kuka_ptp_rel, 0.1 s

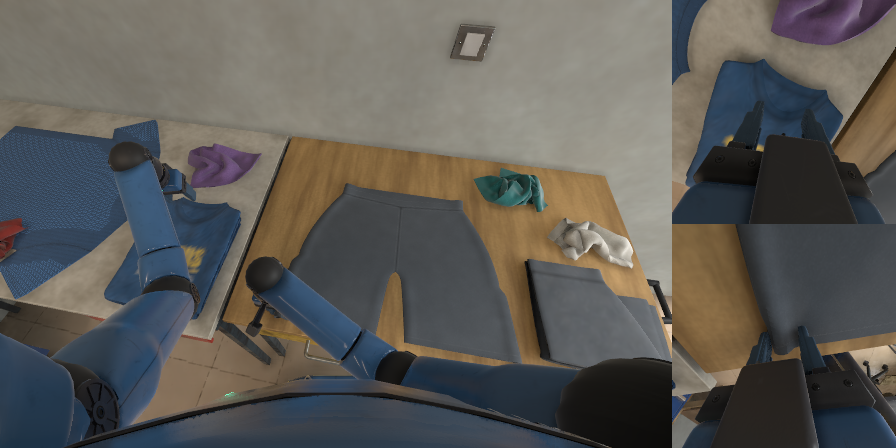R joints -54 14 88 0 -103 65, 337 141 814, -1 -1 -100, -19 -98 1, 40. L joints 24 31 81 6 -94 -17, 627 439 927, 31 3 -95, 11 -99 1, 55. Torso joints 687. Base. Head 0 57. Camera 99 1 1600, 54 0 -84, 0 -100 0

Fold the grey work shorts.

R: PTP_REL {A1 -0.06, A2 -0.25, A3 0.34, A4 -0.19, A5 0.05, A6 0.04}
R: GRIP(32.0)
